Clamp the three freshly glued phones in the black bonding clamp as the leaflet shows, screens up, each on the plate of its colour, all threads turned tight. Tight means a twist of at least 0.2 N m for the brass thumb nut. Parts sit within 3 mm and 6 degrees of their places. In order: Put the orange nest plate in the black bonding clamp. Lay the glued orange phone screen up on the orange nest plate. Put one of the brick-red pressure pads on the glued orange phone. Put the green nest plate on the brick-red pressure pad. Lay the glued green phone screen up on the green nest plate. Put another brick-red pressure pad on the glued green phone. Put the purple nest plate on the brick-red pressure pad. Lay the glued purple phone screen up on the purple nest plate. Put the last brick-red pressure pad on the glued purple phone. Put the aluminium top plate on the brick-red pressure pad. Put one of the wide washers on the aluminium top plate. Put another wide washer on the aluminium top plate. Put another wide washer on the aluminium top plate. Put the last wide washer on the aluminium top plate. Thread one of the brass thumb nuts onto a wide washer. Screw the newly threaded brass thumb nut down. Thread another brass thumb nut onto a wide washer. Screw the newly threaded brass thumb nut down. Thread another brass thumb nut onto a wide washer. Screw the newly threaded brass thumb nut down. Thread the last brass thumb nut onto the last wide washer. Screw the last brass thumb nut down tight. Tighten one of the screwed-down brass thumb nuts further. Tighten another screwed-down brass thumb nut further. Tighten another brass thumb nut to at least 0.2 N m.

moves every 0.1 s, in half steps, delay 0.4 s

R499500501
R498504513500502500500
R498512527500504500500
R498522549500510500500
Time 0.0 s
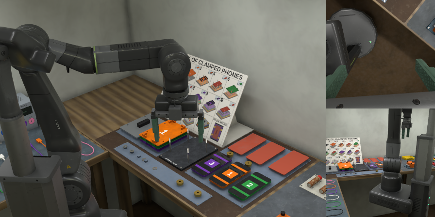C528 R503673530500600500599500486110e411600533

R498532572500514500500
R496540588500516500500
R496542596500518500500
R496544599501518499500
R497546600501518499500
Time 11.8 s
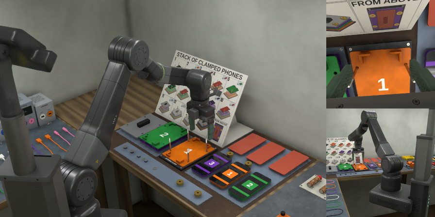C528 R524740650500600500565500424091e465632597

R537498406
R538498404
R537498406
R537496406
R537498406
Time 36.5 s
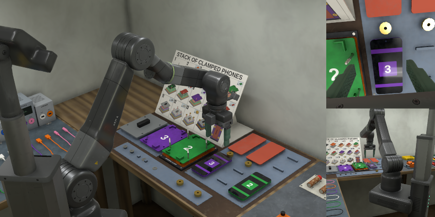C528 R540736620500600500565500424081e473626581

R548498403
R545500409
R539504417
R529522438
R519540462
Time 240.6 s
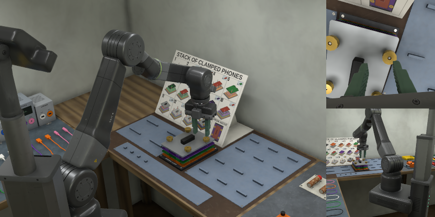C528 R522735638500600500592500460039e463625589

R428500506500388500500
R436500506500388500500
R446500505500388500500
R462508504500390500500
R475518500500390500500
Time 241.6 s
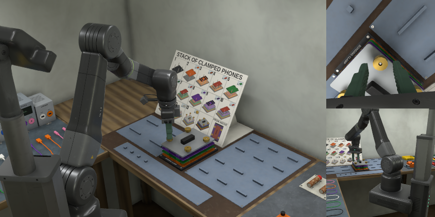C528 R492738641500600500491500600039e447618588

R499500499500476500500
hold
hold
hold
hold
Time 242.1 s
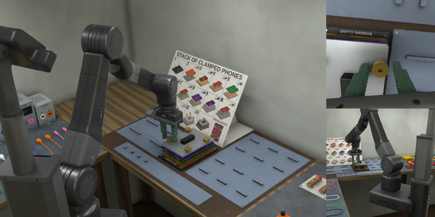C528 R492742641500600500422500562039e448620590

hold
R499498499500550500500
R499498499501600499500
R499498499501620499500
R499498499500620500500
R499498499500620500500
R497498500500620500500
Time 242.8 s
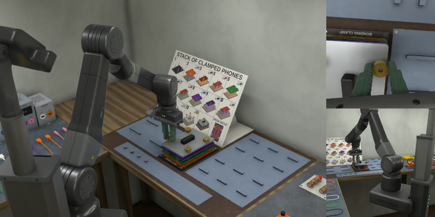C528 R492742641500600500431500572024e449620590

R497498500500622500500
R497498500500622500500
R499498499500620500500
R499498499500620500500
R499498499500622500500
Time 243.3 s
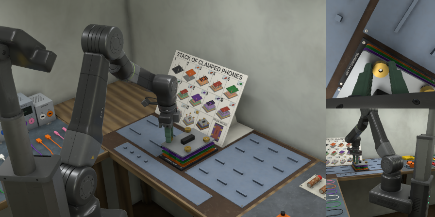C528 R492742641500600500544500590024e448620590

R497498500500622500500
R497498500500622500500
R497498500501620499500
R499498499501620499500
R499498499500622500500
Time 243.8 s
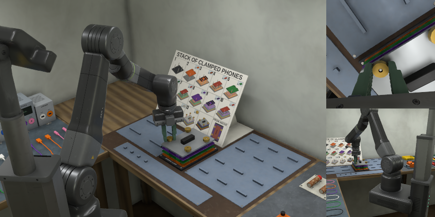C528 R492742641500600500599500510024e449620590

R499498499500622500500
R499498499500620500500
R499498499500620500500
R499498499500622500500
R499498499500622500500
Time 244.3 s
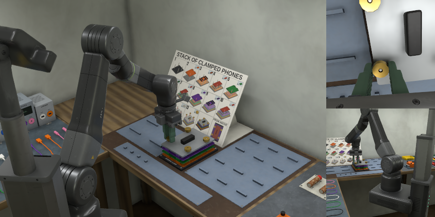C528 R492743641500600500552500415024e448620590

R499498499500622500500
R499498499500622500500
R499498499500622500500
R499498499500620500500
R499498499500612500510
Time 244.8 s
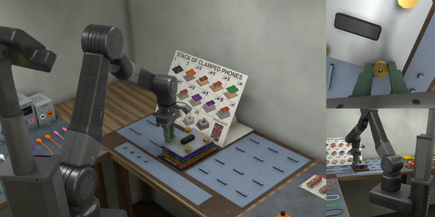C528 R492743641500600500446500416024e448620590

R499498499500572500509
R499498499500528500500
hold
hold
hold
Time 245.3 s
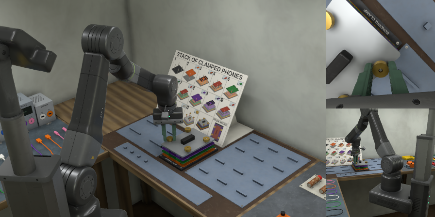C528 R492743641500600500400500510024e449620590

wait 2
R499498499500450500500
R499498499500400500500
R499500499501380499500
R499500499501380499500
R497498497500380500500
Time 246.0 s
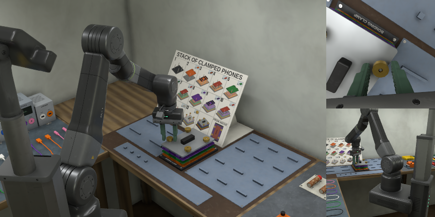C528 R492743641500600500402500522033e449620590

R499498499500378500500
R499498499500378500500
R499498499500380500500
R499498499500380500500
R499498499500378500500
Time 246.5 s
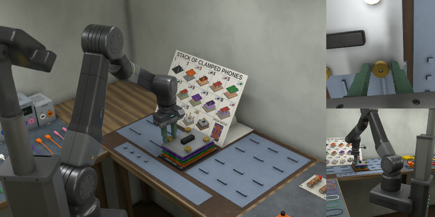C528 R492743641500600500439500420033e448620590

R499498499500378500500
R499498499500380500500
R499500499500380500500
R499500499500378500500
R499498499501378499500
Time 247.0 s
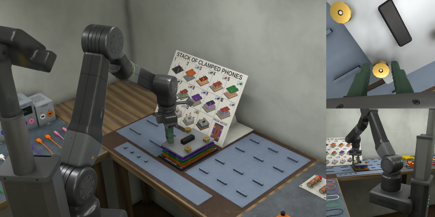C528 R492743641500600500546500411033e449620590

R497498497501380499500
R497498497499380499500
R499498499499378499500
R499498499500378500500
R499498499500380500500
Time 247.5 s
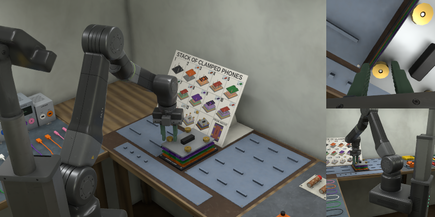C528 R492743641500600500600500491033e449620590

R499498499500380500500
R499498499500378500500
R499498499500378500500
R499498499500380500500
R499500499500380500500
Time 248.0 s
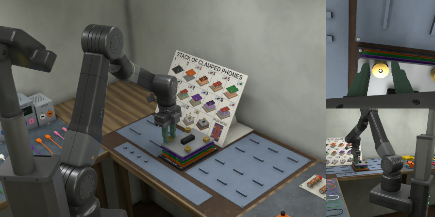C528 R492743641500600500551500586033e448620590

R499500499500388500467
R499498499500428500500
hold
hold
hold
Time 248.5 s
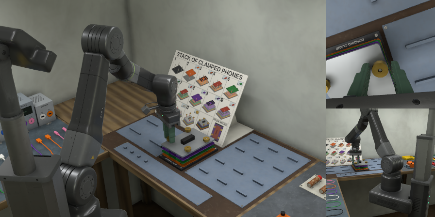C528 R492743641500600500445500584033e448620590

hold
R499498499503548500500
R499498499503596500500
R499498499500614500500
R499498499500616500500
R497498500500618500500
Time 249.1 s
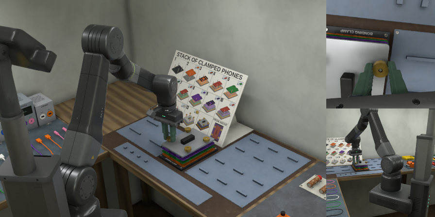C528 R492743641500600500424500565023e448620590

R497498500500618500500
R497498500500616500500
R497498500500616500500
R497498500500618500500
R497498500501618499500
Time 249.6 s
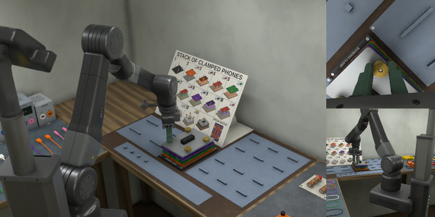C528 R492743641500600500509500600023e449620590

R497498500501618499500
R497498500500618500500
R497498500500618500500
R497498500501618499500
R499498499501618499500
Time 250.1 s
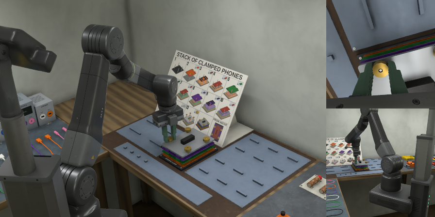C528 R492743641500600500592500539023e449620590

R499498499501616499500
R499498499500616500500
R499498499500614500500
R499498499501592499500
R497498500501566499500
